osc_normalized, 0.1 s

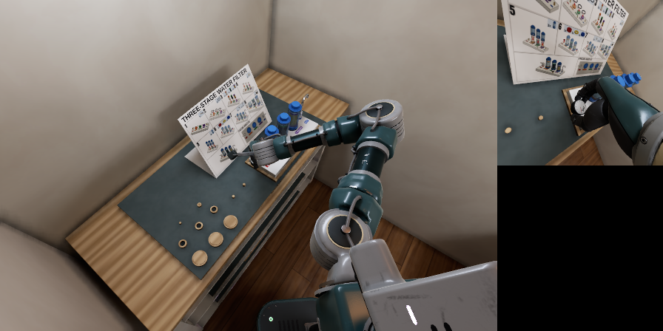R 179 -599 135, 1 0 -100, 3 -100 0, 27, tips 15 26 124, 24 68 125, 6 68 125, -10 42 56, -22 41 51. Base. Camera 240 -22 954, -4 -56 -82, -100 7 0

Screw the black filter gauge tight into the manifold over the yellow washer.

[-0.138, -0.056, 0.023, 0.000, 0.001, -0.066, 0.74, 0.000, 0.000, 0.000, 0.000, 0.000, 0.000, 0.000, 0.000, 0.000, 0.000, 0.000, 0.000, 0.000, 0.000, 0.000, 0.000, 0.000, 0.000]
